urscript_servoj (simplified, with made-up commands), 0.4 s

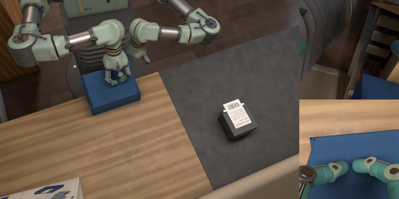R joints 107 13 -88 109 -125 111 -1, 456 12 988, 28 1 -96, -46 -88 -14, 13, tips 0 -10 145, 13 6 144, -17 10 146. L joints 81 36 -76 137 -124 114 115, 319 103 880, -7 -13 -99, 61 78 -15, 123, tips 0 70 146, 60 -35 147, -58 -36 147. Torso joints 276. Base. Camera 980 -70 2024, -36 16 -92, 26 96 6
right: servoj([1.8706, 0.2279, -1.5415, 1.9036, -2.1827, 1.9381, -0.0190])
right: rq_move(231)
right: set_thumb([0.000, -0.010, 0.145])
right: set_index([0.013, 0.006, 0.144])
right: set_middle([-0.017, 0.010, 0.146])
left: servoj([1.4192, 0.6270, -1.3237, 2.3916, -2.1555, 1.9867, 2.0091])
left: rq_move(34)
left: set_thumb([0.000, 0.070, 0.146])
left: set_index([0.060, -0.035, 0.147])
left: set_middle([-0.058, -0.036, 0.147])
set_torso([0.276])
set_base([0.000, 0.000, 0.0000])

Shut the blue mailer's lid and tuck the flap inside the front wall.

right: servoj([1.8646, 0.2162, -1.6112, 1.8768, -2.3150, 1.8834, 0.0250])
right: rq_move(255)
right: set_thumb([0.000, -0.007, 0.143])
right: set_index([0.009, 0.005, 0.143])
right: set_middle([-0.007, 0.005, 0.141])
left: servoj([1.4168, 0.7425, -1.3556, 2.2665, -2.2058, 1.8180, 1.6398])
left: rq_move(29)
left: set_thumb([0.000, 0.070, 0.147])
left: set_middle([-0.064, -0.034, 0.146])
